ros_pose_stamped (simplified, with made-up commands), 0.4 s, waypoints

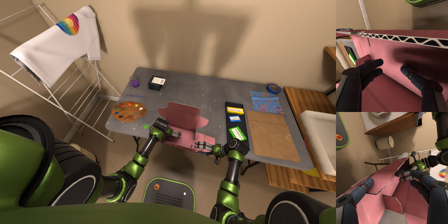R 389 -128 836, 4 92 -39, 11 39 92, 79, tips 0 -49 146, 12 47 147, -12 47 147. L 469 31 794, 15 -64 -75, 22 76 -61, 37, tips 0 27 145, 12 -27 146, -12 -28 146. Base. Camera 97 13 1650, 55 12 -83, 21 -98 0
right_pose: {position: {x: 0.3895, y: -0.1280, z: 0.8361}, orientation: {x: -0.059, y: -0.832, z: -0.551, w: 0.013}}
right_gripper: {position: 0.0793}
right_thumb: {thumb_x: 0.0000, thumb_y: -0.0490, thumb_z: 0.1458}
right_index: {index_x: 0.0115, index_y: 0.0475, index_z: 0.1466}
right_middle: {middle_x: -0.0115, middle_y: 0.0474, middle_z: 0.1466}
left_pose: {position: {x: 0.4687, y: 0.0314, z: 0.7942}, orientation: {x: 0.078, y: 0.933, z: -0.334, w: 0.106}}
left_gripper: {position: 0.0375}
left_thumb: {thumb_x: 0.0000, thumb_y: 0.0273, thumb_z: 0.1449}
left_index: {index_x: 0.0115, index_y: -0.0269, index_z: 0.1461}
left_middle: {middle_x: -0.0115, middle_y: -0.0275, middle_z: 0.1461}
base: {forward: 0.0000, left: 0.0000, turn_left: 0.000}

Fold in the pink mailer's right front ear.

right_pose: {position: {x: 0.4406, y: -0.0836, z: 0.8408}, orientation: {x: -0.059, y: -0.832, z: -0.551, w: 0.013}}
right_thumb: {thumb_x: 0.0000, thumb_y: -0.0487, thumb_z: 0.1458}
right_index: {index_x: 0.0115, index_y: 0.0481, index_z: 0.1466}
right_middle: {middle_x: -0.0115, middle_y: 0.0481, middle_z: 0.1466}
left_pose: {position: {x: 0.4678, y: 0.0322, z: 0.7823}, orientation: {x: 0.077, y: 0.933, z: -0.335, w: 0.101}}
left_gripper: {position: 0.0721}
left_thumb: {thumb_x: 0.0000, thumb_y: 0.0615, thumb_z: 0.1455}
left_index: {index_x: 0.0115, index_y: -0.0272, index_z: 0.1461}
left_middle: {middle_x: -0.0115, middle_y: -0.0280, middle_z: 0.1461}
base: {forward: 0.0000, left: -0.0001, turn_left: 0.000}
